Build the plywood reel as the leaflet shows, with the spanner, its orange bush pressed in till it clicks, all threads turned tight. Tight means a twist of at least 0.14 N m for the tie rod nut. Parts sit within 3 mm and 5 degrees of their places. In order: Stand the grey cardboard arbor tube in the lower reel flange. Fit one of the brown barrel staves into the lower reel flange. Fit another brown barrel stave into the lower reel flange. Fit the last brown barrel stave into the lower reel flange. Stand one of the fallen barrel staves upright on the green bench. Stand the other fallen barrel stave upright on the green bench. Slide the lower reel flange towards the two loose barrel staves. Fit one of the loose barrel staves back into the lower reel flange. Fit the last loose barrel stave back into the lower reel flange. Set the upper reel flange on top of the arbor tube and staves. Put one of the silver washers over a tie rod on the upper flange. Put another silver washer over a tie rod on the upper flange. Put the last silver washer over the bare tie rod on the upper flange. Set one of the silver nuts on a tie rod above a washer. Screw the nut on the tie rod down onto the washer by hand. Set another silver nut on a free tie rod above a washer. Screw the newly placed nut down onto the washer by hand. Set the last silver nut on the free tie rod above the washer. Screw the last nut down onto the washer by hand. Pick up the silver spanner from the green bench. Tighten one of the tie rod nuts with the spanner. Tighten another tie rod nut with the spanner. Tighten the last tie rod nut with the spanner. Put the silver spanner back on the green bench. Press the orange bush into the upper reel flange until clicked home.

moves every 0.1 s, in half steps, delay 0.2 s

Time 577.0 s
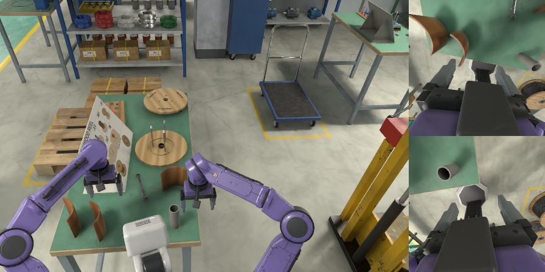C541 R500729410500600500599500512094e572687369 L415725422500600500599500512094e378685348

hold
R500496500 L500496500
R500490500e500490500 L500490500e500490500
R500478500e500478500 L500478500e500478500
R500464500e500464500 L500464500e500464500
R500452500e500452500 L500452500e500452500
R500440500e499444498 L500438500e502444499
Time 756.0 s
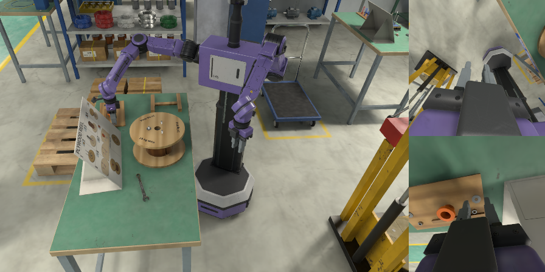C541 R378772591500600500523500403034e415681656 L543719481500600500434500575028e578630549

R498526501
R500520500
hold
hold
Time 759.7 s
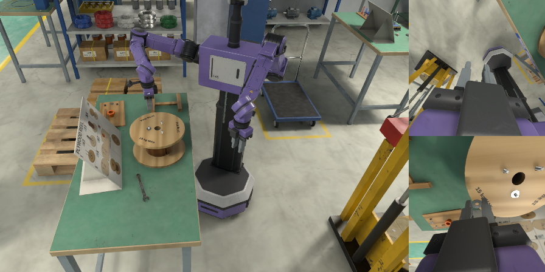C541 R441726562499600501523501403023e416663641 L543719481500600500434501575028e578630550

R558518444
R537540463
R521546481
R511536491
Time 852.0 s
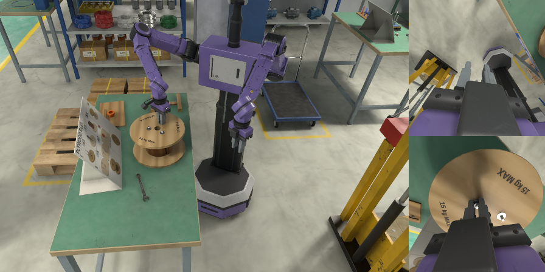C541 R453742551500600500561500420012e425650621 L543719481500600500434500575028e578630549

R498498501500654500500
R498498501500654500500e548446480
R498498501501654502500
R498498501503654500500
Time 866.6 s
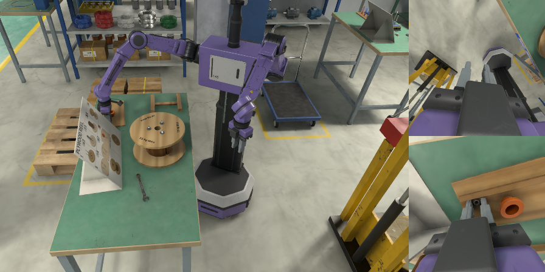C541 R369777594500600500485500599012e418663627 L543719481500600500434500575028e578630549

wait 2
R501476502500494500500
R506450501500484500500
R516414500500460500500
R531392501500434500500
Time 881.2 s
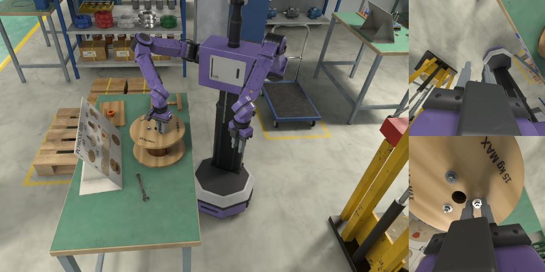C541 R455741533499600500598501481021e426662607 L543719481500600500434500575028e578630549

R500500500500354500500
R500500500500394500500
R500500500500438500500
hold
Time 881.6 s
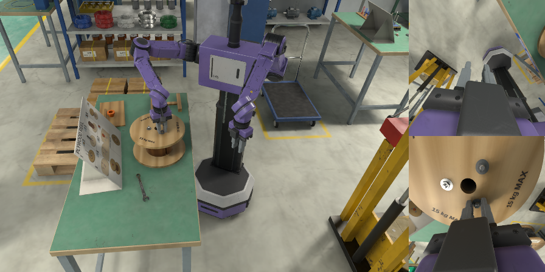C541 R455741532499600500581500559021e424667608 L543719481500600500434500575028e578630549

hold
hold
R500500500500500500479
hold
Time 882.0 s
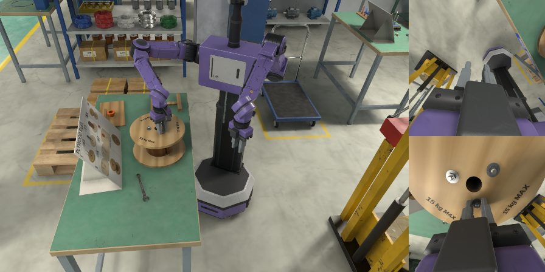C541 R455741532500600500577500564021e423668608 L543719481500600500434500575028e578630549

hold
hold
R500500500500508500500
R501500502500546500500
R501500502500592500500e506482498
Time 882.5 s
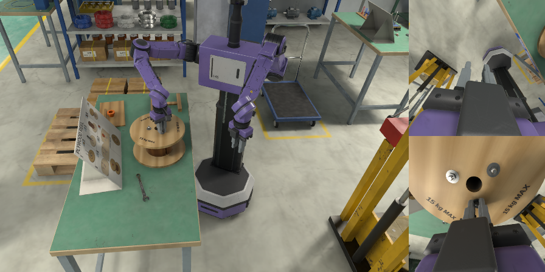C541 R455741532500600500577500564012e423668608 L543719481500600500434500575028e578630549

R500500500500628500500
R500500500500646500500
R500500500500652500500
R498500501500654500500e518462494
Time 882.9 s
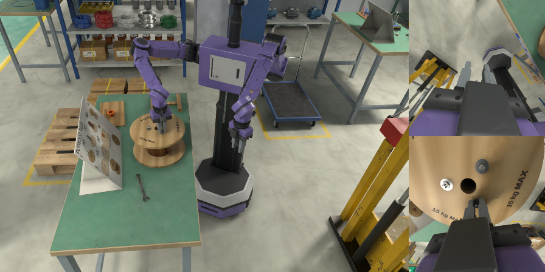C541 R455741532500600500597500522012e425664608 L543719481500600500434500575028e578630549

R498500501500654500500
R498500501500654500500
R498500501500654500500e524460491
R498500501500654500500
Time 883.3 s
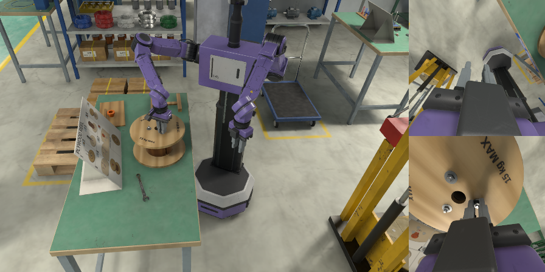C541 R455741532500600500582500443012e428658607 L543720481500600500434500575028e578630549

R498500501501654502500
R498500501501654502500e536454487
R497500502500654500500
R497498502500654500500
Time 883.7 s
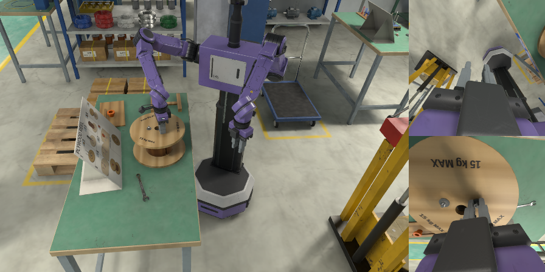C541 R455741532500600500513500401012e432651605 L543719481500600500434500575028e578630549

R497498502500654500500
R498498504503654500500e553454483
R498498504503654500500
R498498504500654500500
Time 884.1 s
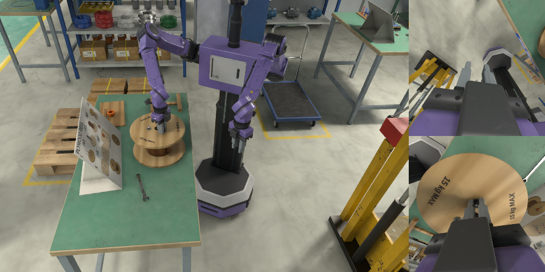C541 R455741532500600499435500424012e440643603 L543720481500600500434500575028e578630549

R498498504500654500500
R500498503501654502500e565464479
R500498503501654502500
R500498503501654502500
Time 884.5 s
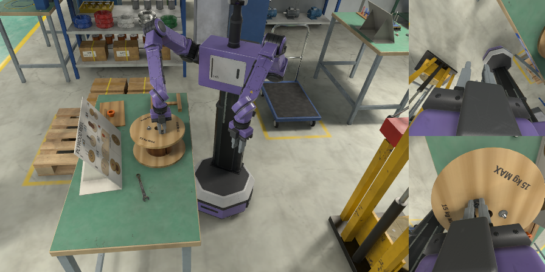C541 R455741532500600500400500498012e449637600 L543720481500600500434500575028e578630549

R500498503500654500500
R500498503500654500500
R500498503500654500500
R501498502501654502500e572488479
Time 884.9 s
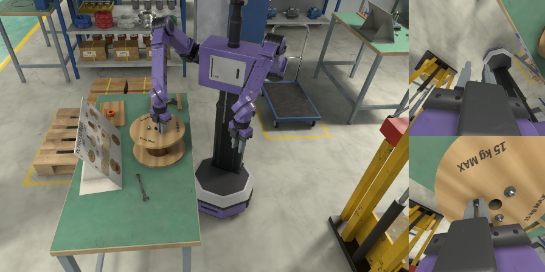C541 R455741532500600500439500580012e460633597 L543720481500600500434500575028e578630549

R501498502501654502500
R501498502501654502500
R501498502500654500500
R501498502498646501500
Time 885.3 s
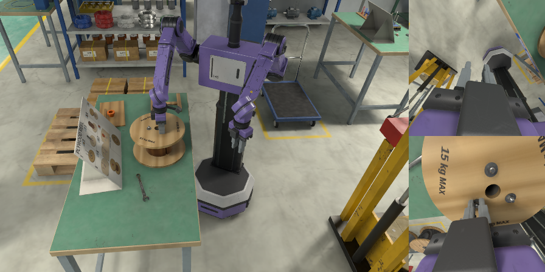C541 R455741532500600500508500600012e471631594 L543719481500600500434500575028e578630549

R500498500498608501500
hold
R500498500500526500500
hold
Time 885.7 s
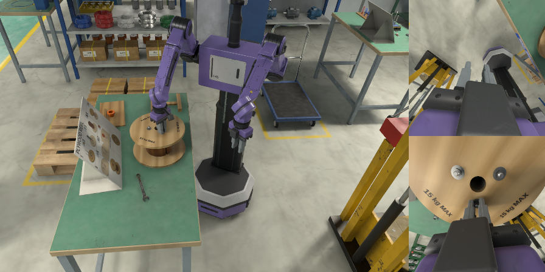C541 R455741533500600500572500569012e480632591 L543719481500600500434500575028e578630549

hold
hold
R500498500500500500510
R500498500500500500509
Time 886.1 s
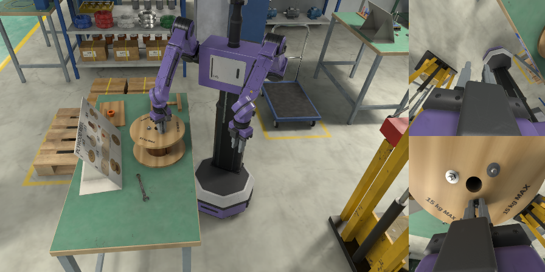C541 R455741533500600500577500564012e480632591 L543719481500600500434500575028e578630549

hold
hold
R500500500500492500500
R500500500500454500500
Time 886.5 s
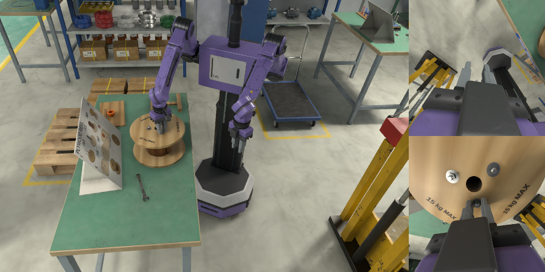C541 R455741532500600500577500564021e480632591 L543719481500600500434500575028e578630549

R500500500500408500500
R501500502500372500500
R500500500500354500500e432498521
R500500500500348500500
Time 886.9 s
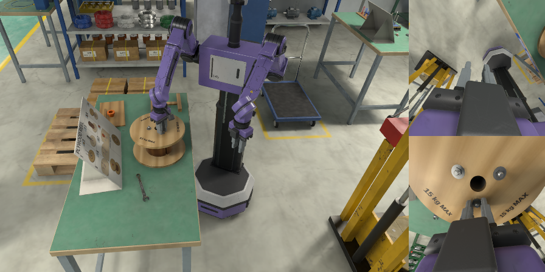C541 R455741532500600500548500588021e476631592 L543719481500600500434500575028e578630549

R500500500500346500500
R500498500500346500500
R500498500500346500500
R500498500500346500500e426518523
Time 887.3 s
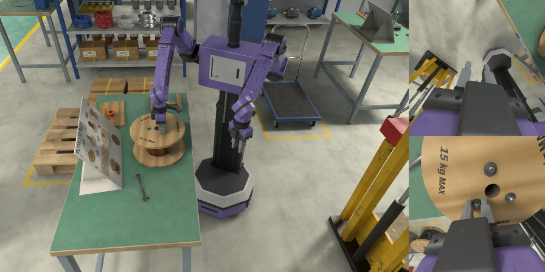C541 R455741533500600500468500595021e465632596 L543719481500600500434500575028e578630549

R500500500500346500500
R500500500500348500500
R500500500500348500500
R499500498500348500500e429538523
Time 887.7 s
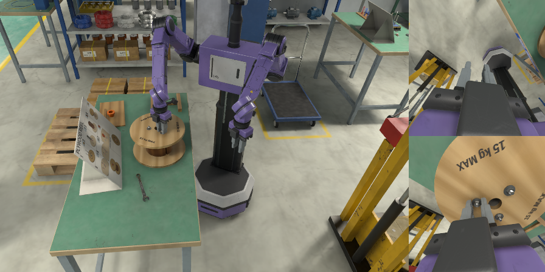C541 R455741533500600500408500539021e454635599 L543719481500600500434500575028e578630549

R500500500500346500500
R499500498500346500500
R497500500500346500500
R498500501500346500500e445546518
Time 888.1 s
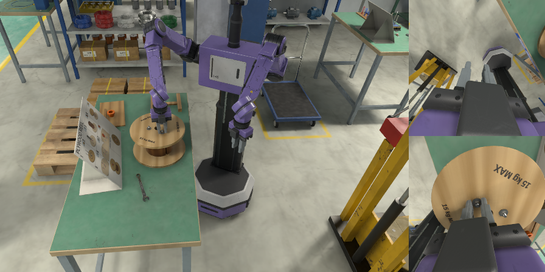C541 R455741532500600500409500458021e443641602 L543719481500600500434500575028e578630549

R500498500500346500500
R500500500500346500500
R500500500500346500500e457550514
R500500500500346500500
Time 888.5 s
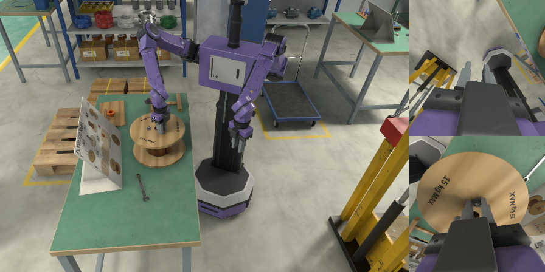C541 R455741532500600500481500402021e435648604 L543719481500600500434500575028e578630549

R500500500500348500500
R500500500500348500500
R500500500500346500500e470546511
R500500500499346498500
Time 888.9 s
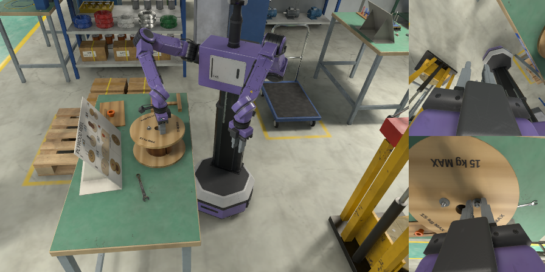C541 R455741532500600500559501420021e430655606 L543719481500600500434500575028e578630549

R498500501499346498500
R498500501500346500500e479544509
R500500500500346500500
R500500500500346500500
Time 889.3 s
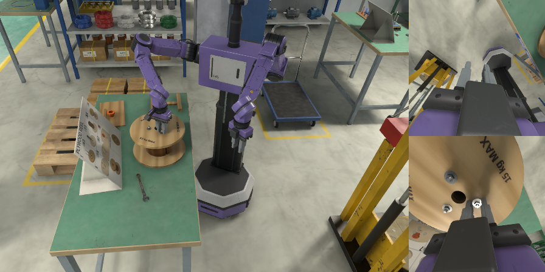C541 R455741533500600500600500490021e426662607 L543719481500600500434500575028e578630549

R500500500500354500500
R500500500500392500500
R500502500
R500502500500474500500
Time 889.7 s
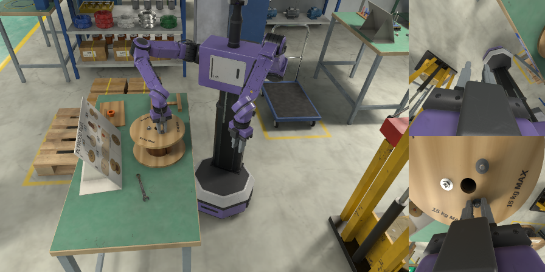C541 R455741533500600500584500555021e424667608 L543719481500600500434500575028e578630549

hold
hold
R500500500500500500479
hold
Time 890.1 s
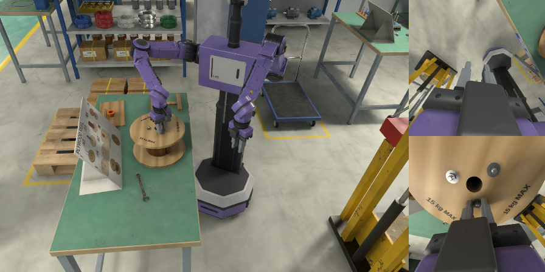C541 R455741532500600500577500564021e423668608 L543719481500600500434500575028e578630549

R500500500
hold
R500500500500508500500
R500500500500546500500e502496499
R500500500500592500500
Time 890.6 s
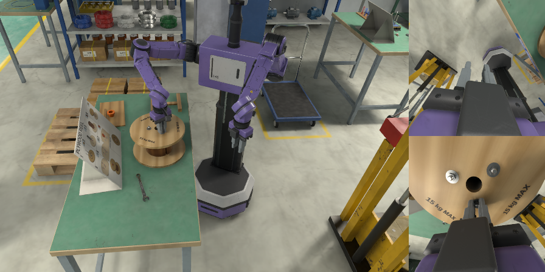C541 R455741532500600500577500564012e423668608 L543719481500600500434500575028e578630549

R500500500500628500500
R500500500500646500500e512468496
R500500500500650500500
R500500500500654500500
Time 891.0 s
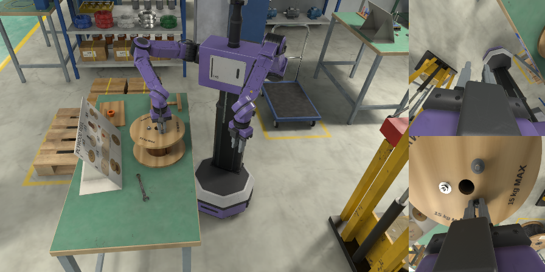C541 R455741533500600500599500512012e425664608 L543719481500600500434500575028e578630549

R500500500500654500500
R500500500500654500500e522458493
R498500501500654500500
R498498501501654502500e527458492
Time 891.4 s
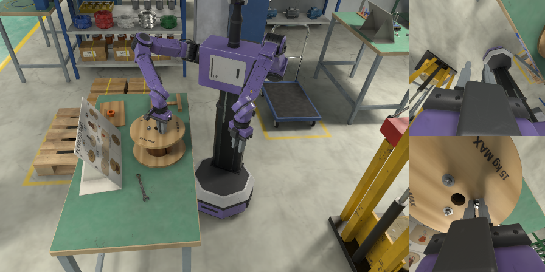C541 R455741532500600500576500435012e428658607 L543719481500600500434500575028e578630549

R498498501501654502500
R498498501501654502500
R498498501501654502500e538454487
R498498501501654502500
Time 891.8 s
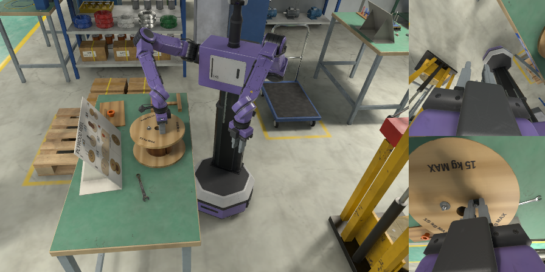C541 R455741532500600500492500400012e432651605 L543719481500600500434500575028e578630549

R498498501501654502500
R498498501500654500500
R498498501500654500500e553454483
R500498503500656500500
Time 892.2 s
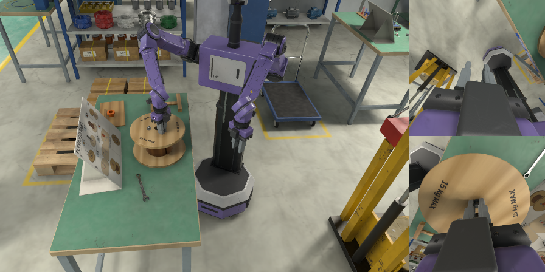C541 R455741532500600500427500431012e439644603 L543719481500600500434500575028e578630549

R500498503501654502500
R500498503501654502500e565464479
R500498503501654502500
R500498503501654502500
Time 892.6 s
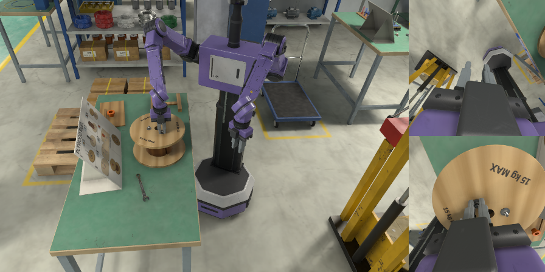C541 R455742532500600500402500519012e449637600 L543720481500600500434500575028e578630549

R500498503500654500500
R500498503500654500500
R500498503500654500500e571484480
R501498502501654502500
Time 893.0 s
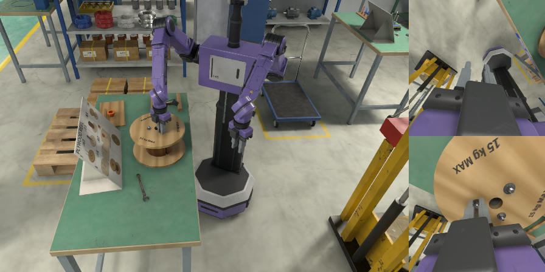C541 R455742532500600500448500586012e460633597 L543720481500600500434500575028e578630549

R501498502501654502500
R501498502501654502500
R501498502501654502500
R501498502501646502500e562502482
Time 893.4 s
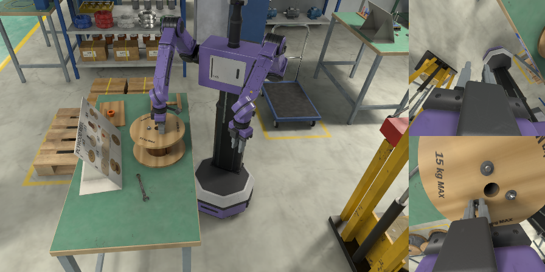C541 R455742532500600500519500598012e471631594 L543719481500600500434500575028e578630549

R500498500498608501500
R500498500498562501500
hold
hold
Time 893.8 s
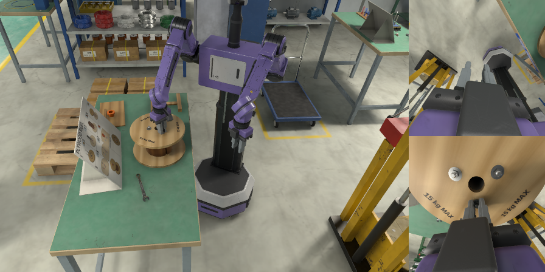C541 R455742533500600500575500567012e479632591 L543719481500600500434500575028e578630549

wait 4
R500496500
hold
hold
R500496500500500500510
R500496500500500500509
hold
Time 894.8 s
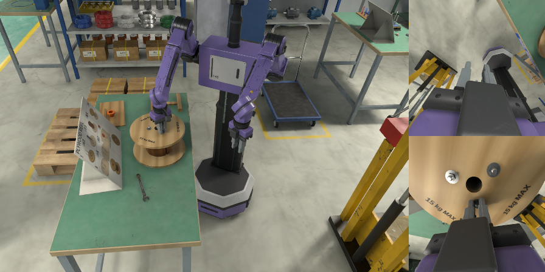C541 R455742533500600500577500564012e479632591 L543719481500600500434500575028e578630549

hold
R500500500500492500500
R500500500500454500500
R500500500500408500500
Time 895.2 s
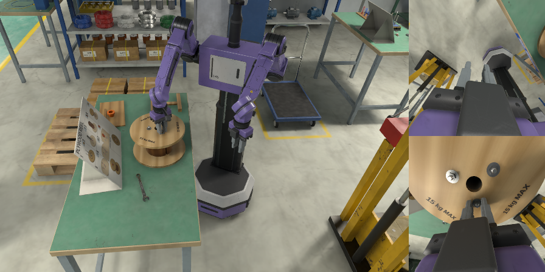C541 R455741532500600500576500565021e479632592 L543719481500600500434500575028e578630549

R500500500500372500500
R500500500500354500500
R500500500500348500500
R500500500500348500500e428506521
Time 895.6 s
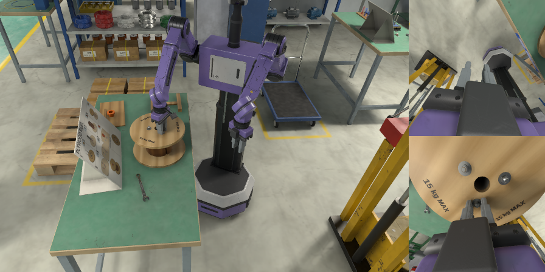C541 R455741532500600500530500596021e472631593 L543719481500600500434500575028e578630549

R500500500500346500500
R500500500500346500500
R500500500500346500500
R500498500500346500500e428524521
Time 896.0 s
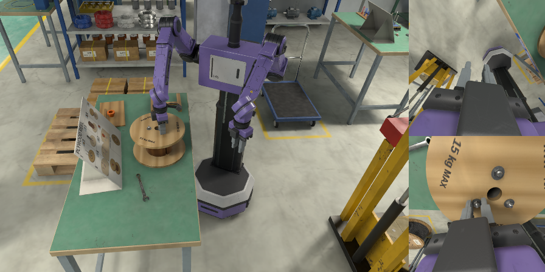C541 R455741532500600500449500586021e461632597 L543719481500600500434500575028e578630549

R500500500500346500500
R499498498500348500500
R499500498500348500500e432538521
R500500500500348500500
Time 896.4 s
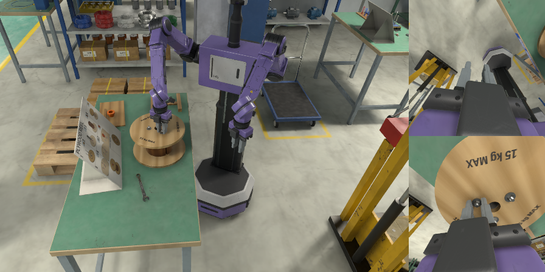C541 R455741532500600500402500519021e450636600 L543719481500600500434500575028e578630549

R500500500500346500500
R500500500500346500500e441546519
R500500500500346500500
R498500501500346500500
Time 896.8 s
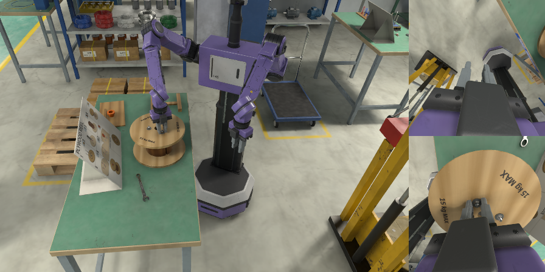C541 R455741532500600501427500432021e440643603 L543719481500600500434500575028e578630549

R497500500500346500500
R500498500500346500500e458550515
R500498500500346500500
R500500500500346500500
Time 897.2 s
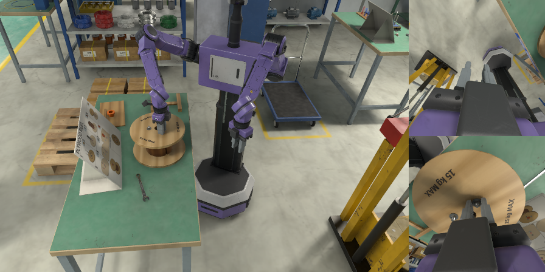C541 R455741532500600501501501400021e433650605 L543719481500600500434500575028e578630549

R498500501499346498500
R498500501499348498500e472546510
R500500500500346500500
R500500500500346500500
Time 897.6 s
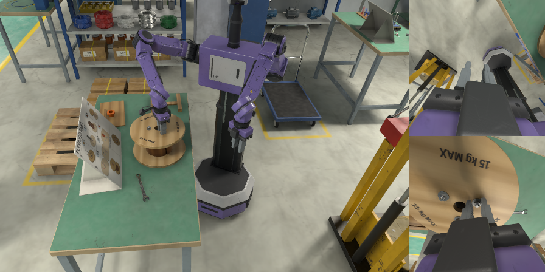C541 R455741532500600500568500426021e428657607 L543719481500600500434500575028e578630549

R500500500500346500500e481542508
R500500500500346500500
R500500500500346500500
R500500500500354500500
